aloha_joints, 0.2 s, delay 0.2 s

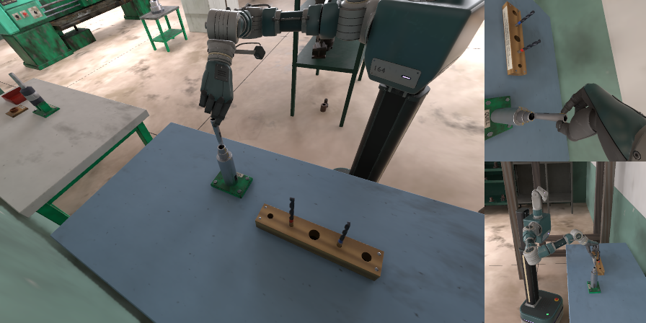R joints 88 60 -71 105 83 -61 -27, 597 -183 1073, 43 -18 -88, 43 90 3, 6, tips 16 32 124, 16 60 125, 6 46 63, -10 42 56, -22 41 51. Torso joints 660. Base. Camera 788 265 1431, -32 -58 -75, -79 60 -13
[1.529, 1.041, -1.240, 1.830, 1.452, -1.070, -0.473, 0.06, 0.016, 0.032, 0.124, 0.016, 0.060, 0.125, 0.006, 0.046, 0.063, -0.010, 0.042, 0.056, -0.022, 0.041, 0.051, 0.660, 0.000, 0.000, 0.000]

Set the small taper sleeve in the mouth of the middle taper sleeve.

[1.519, 1.039, -1.245, 1.825, 1.450, -1.068, -0.489, 0.00, 0.017, 0.044, 0.121, 0.017, 0.051, 0.122, 0.006, 0.045, 0.063, -0.010, 0.042, 0.056, -0.022, 0.041, 0.051, 0.660, 0.000, 0.000, 0.000]
